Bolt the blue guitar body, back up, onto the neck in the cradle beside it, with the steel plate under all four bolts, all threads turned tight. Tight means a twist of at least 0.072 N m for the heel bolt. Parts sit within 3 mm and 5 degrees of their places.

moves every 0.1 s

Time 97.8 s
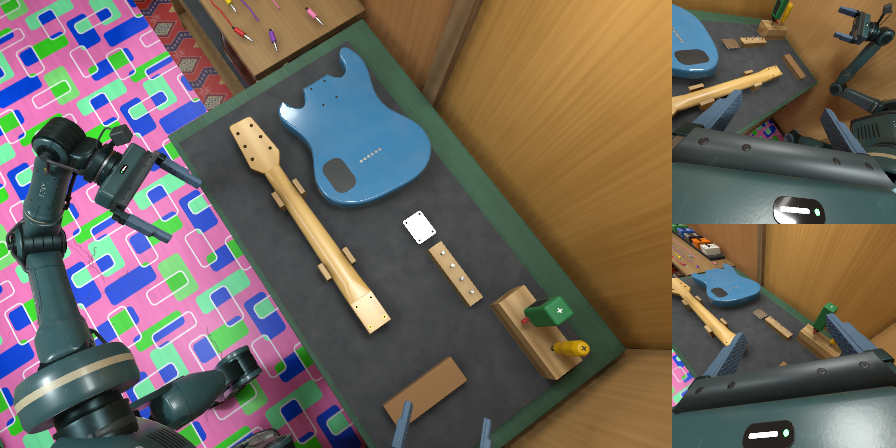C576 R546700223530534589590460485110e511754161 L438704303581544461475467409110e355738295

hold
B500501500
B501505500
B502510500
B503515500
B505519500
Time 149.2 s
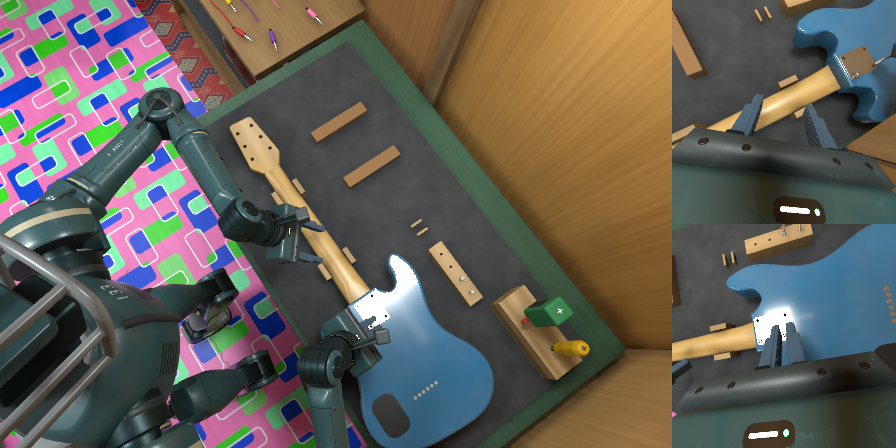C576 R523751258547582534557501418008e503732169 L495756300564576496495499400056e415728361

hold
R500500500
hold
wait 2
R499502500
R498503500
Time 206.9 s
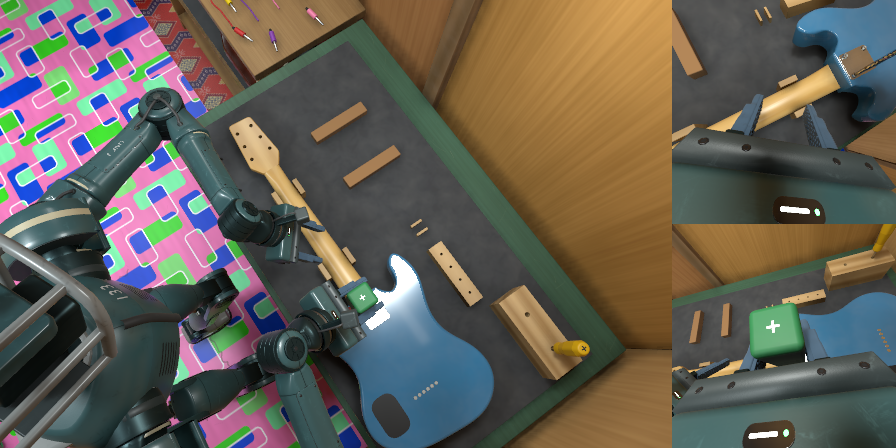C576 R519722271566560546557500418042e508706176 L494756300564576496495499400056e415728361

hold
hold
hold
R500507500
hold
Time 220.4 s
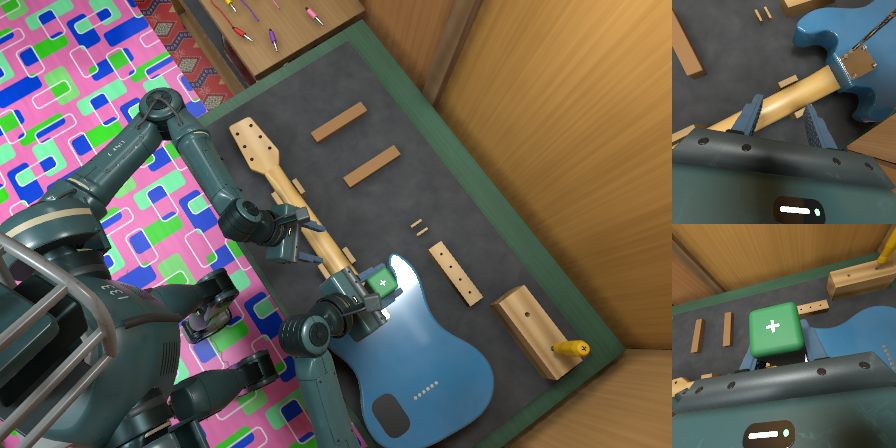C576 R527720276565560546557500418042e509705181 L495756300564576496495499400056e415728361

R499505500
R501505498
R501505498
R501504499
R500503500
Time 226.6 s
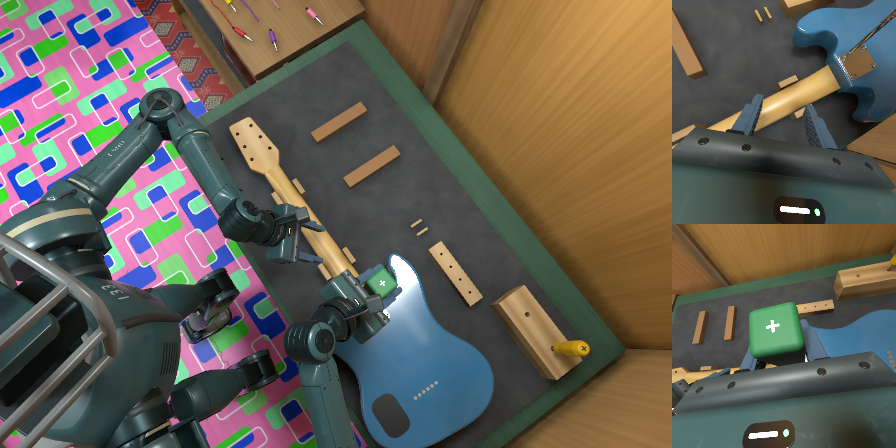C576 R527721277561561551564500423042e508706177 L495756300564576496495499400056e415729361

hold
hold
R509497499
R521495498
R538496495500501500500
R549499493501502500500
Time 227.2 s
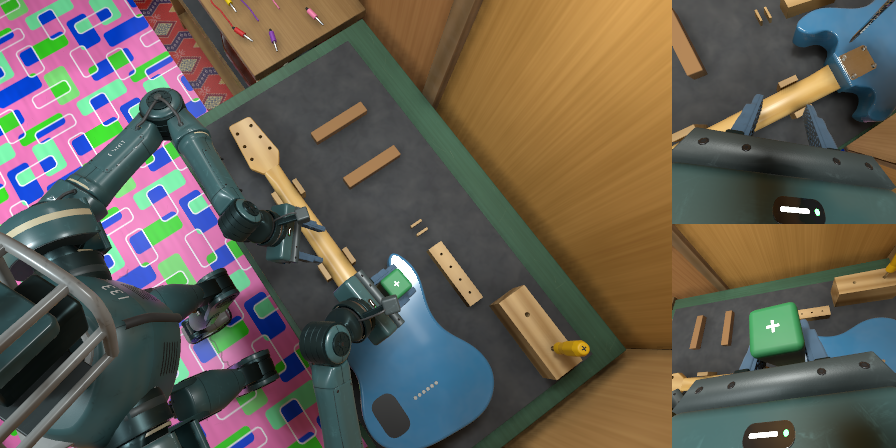C576 R533720276561560551564500423042e508707176 L495756300564576496495499400056e415729361

R556500492
R557500492500502499500
R557499492e501500503
R557499493500502500500e502497508
R557499493
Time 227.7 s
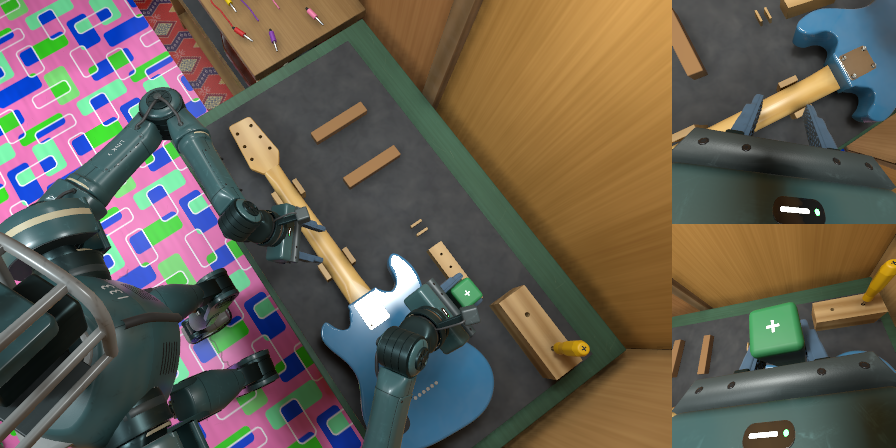C576 R565720272563561549561500421042e508708177 L495756300564576496495499400056e415728361

R557500493500502499500
R557499493500502499500
R556499493500502499500
R553499493
R551500494501502499500
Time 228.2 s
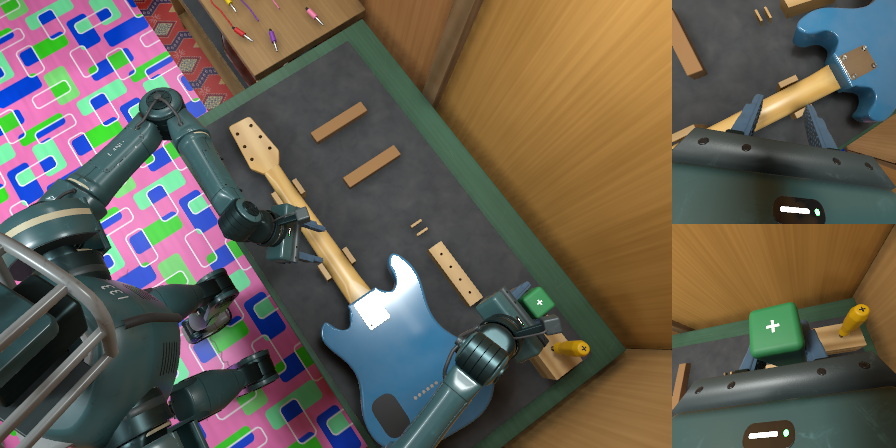C576 R595721269564561547559500419042e510708190 L495756300564576496495499400056e415728361

R543501495
R532502497
R518500498500501500500
R507499500
hold
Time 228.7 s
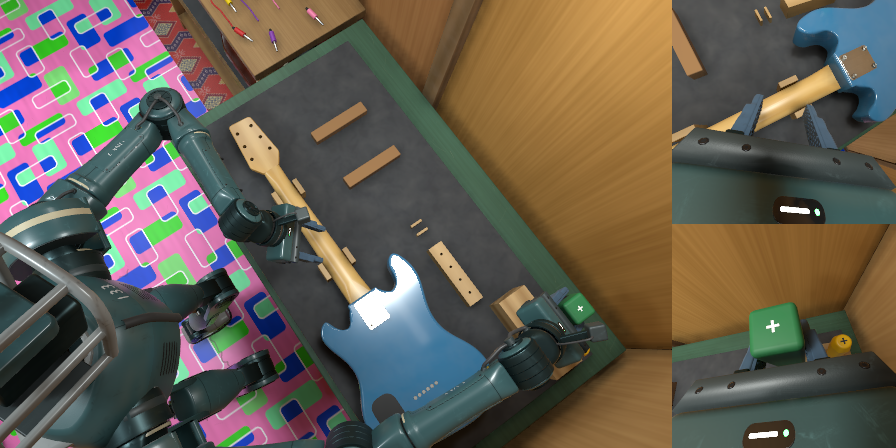C576 R609722267565560546557501418042e510705206 L495756300564576496495499400056e415728361

hold
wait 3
R499498500
hold
R499498500
hold
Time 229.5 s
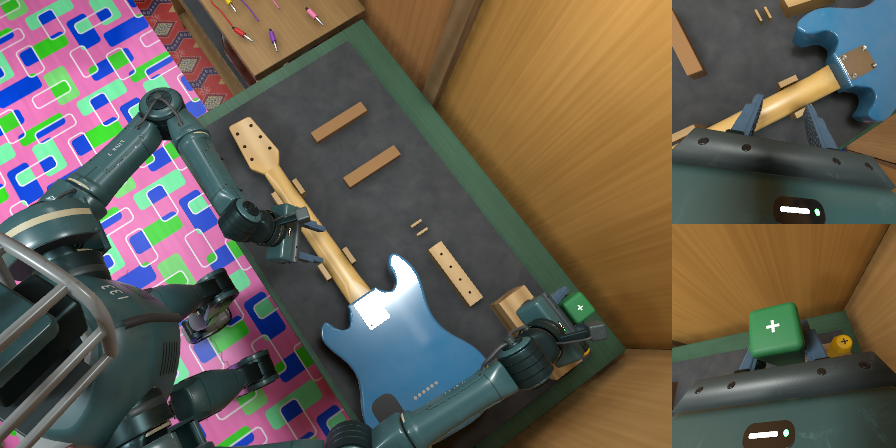C576 R609722267565560546557501418042e510705206 L495756300564576496495499400056e415728361

hold
R500501501
R501503502
R500506502
R500507501
R500506500
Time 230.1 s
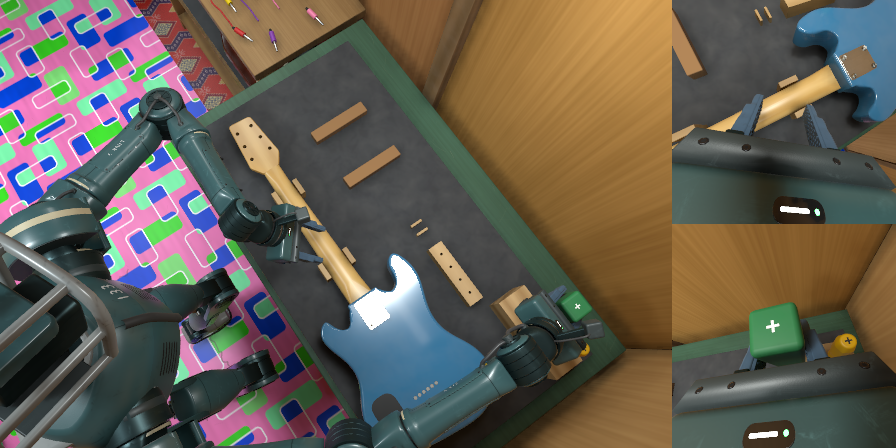C576 R609725268565560546557501418042e510706206 L495756300564576496495499400056e415728361

R500504500
R499501500
hold
hold
R499506500
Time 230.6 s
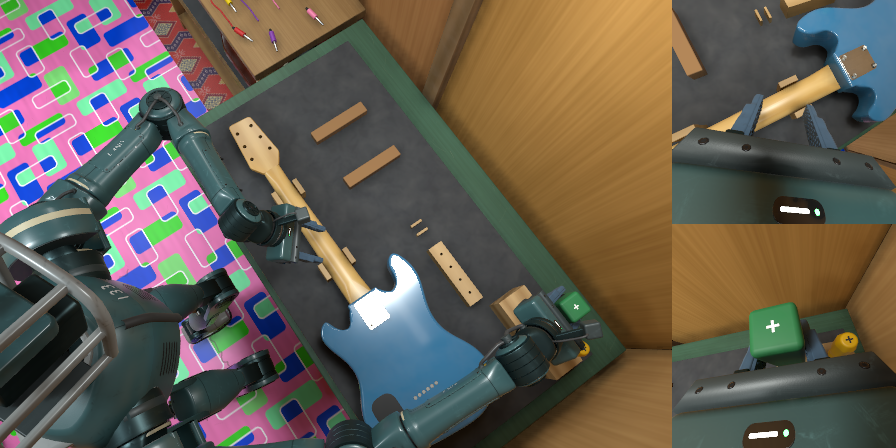C576 R609726268565560546557500418042e510707206 L495756300564576496495499400056e415728361

R499513500
R500522500
R500525500
R499521500
R499517500
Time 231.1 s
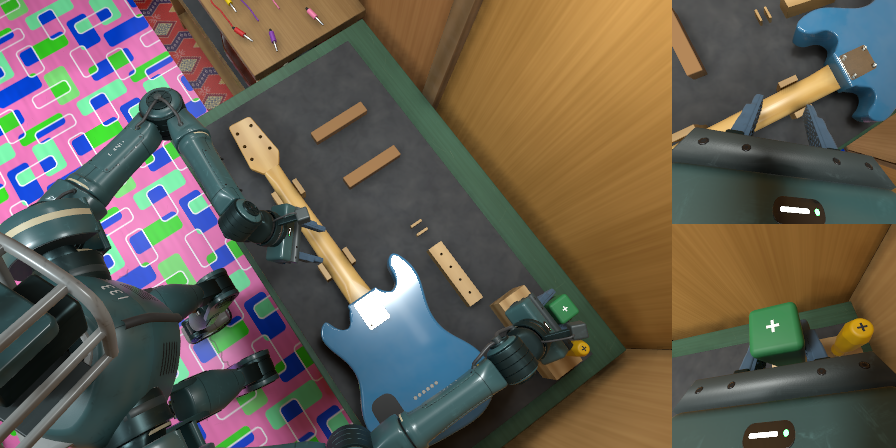C576 R609737268565560546557500418042e510713203 L495756300564576496495499400056e415728361

R499512499
R499508499
R499503499
hold
hold
R499499500500500500526
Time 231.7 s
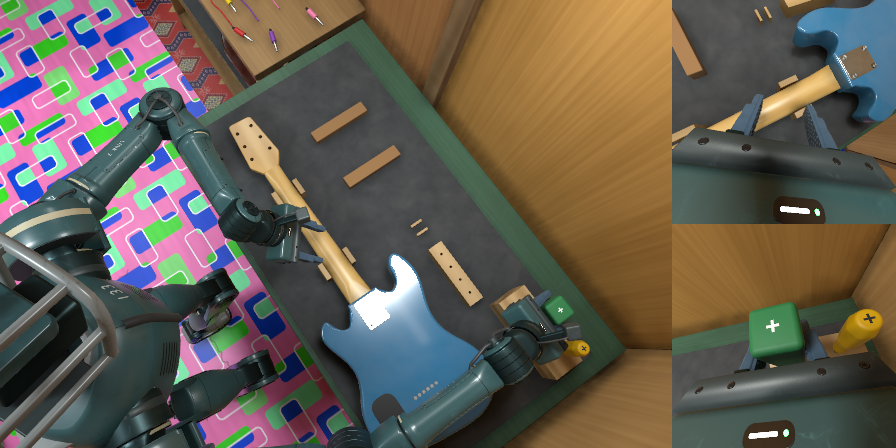C576 R609740268565560546557500418042e510715202 L495756300564576496495499400056e415728361

hold
hold
R500501499
hold
hold
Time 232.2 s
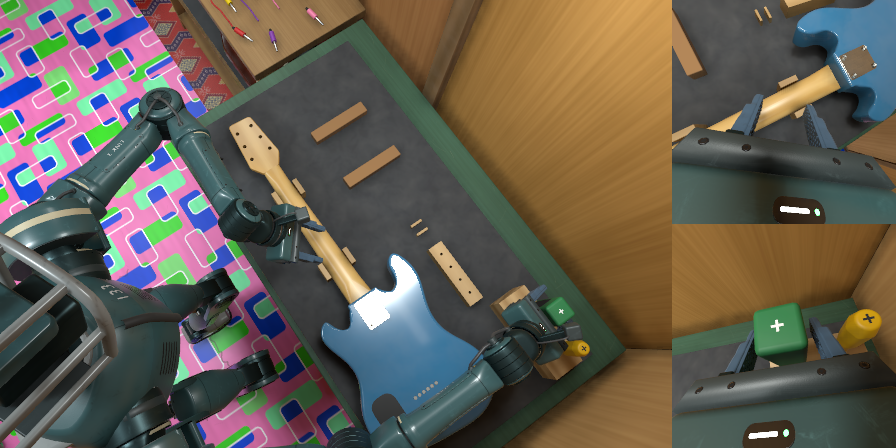C576 R609740267565560546557500418068e510715202 L495756300564576496495499400056e415728361

hold
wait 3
R501501500
hold
hold
hold
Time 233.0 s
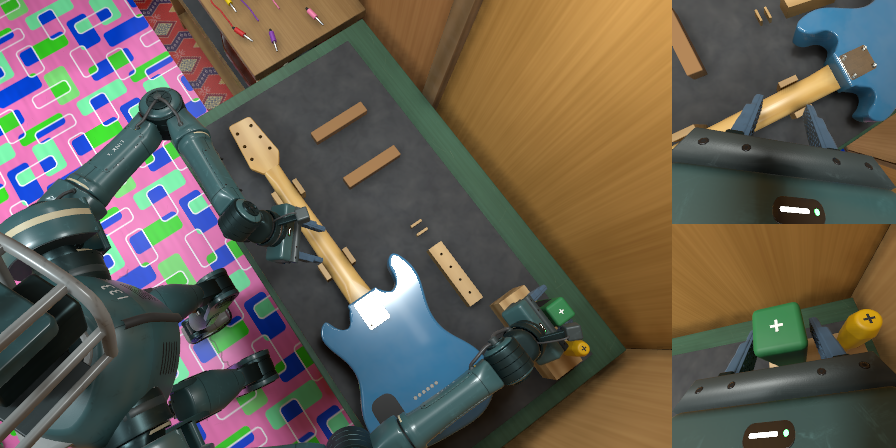C576 R609740267565560546557500418068e510715202 L495756300564576496495499400056e415728361

R494494496 L495494501
R487488491 L489487501
R478479484 L480477502
R471474480 L474469502
R467470478 L470465503
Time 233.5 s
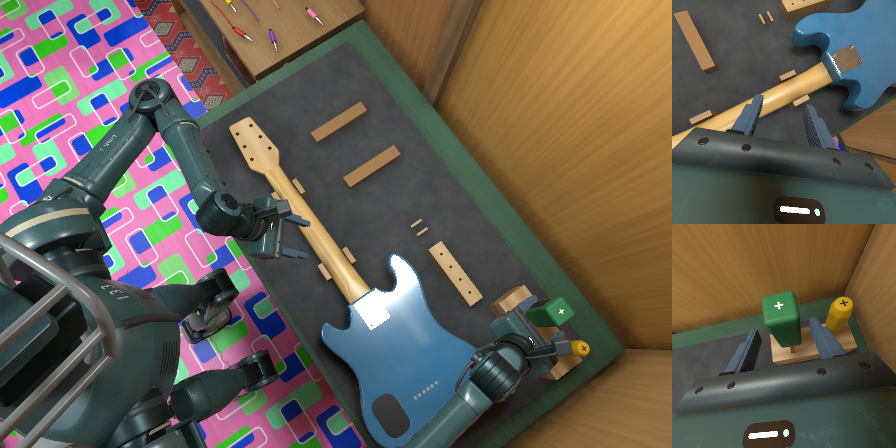C576 R601733262566560546557500418068e510713187 L487747301565576495494499400056e412724363

R468471478 L471466503
R475477483 L478474502
R483484489 L485483501
R492492495 L493492501
R497497498
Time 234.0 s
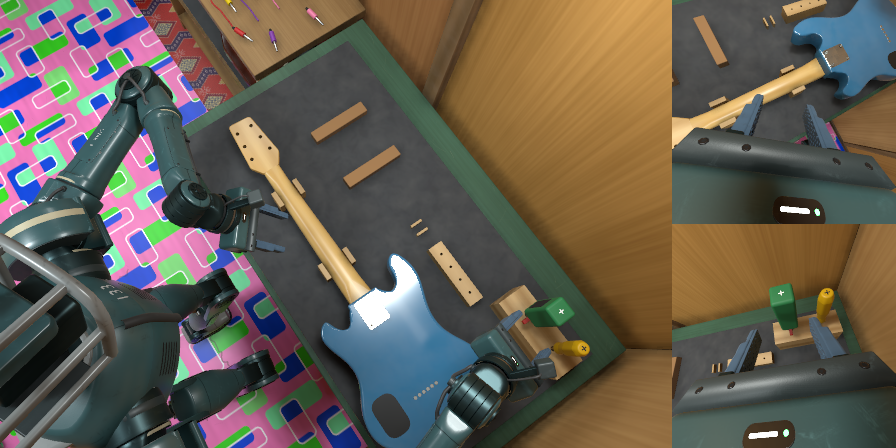C576 R589722254566560546557500418068e507710173 L477735302565576495495499400056e408717366

hold
hold
L500500500
hold
hold
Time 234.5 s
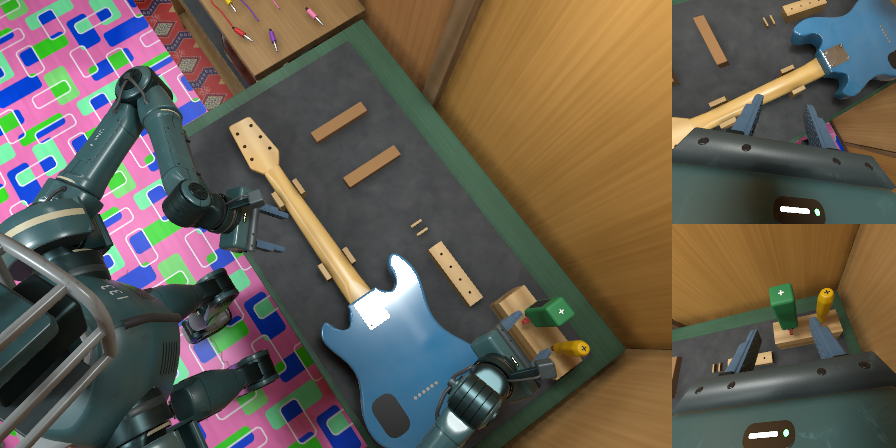C576 R590722254566560546557500418068e507710173 L477735302564576495495499400056e408717366

hold
hold
hold
hold
hold
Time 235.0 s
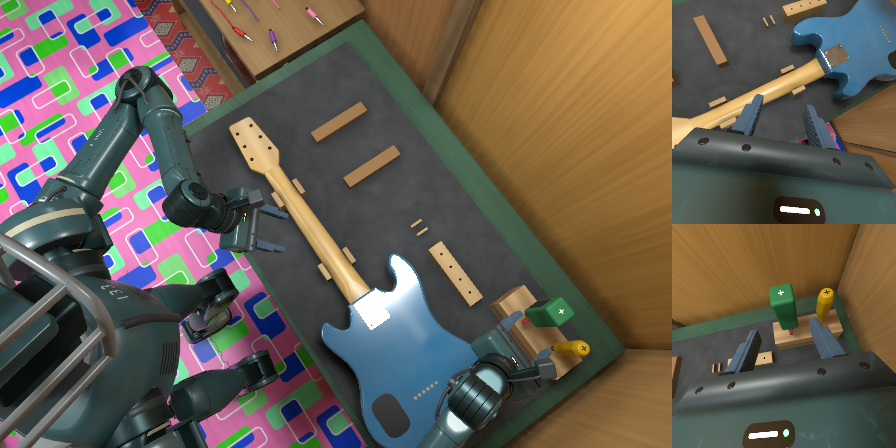C576 R590722254566560546557500418068e507710173 L477735302564576495495499400056e408717366

done
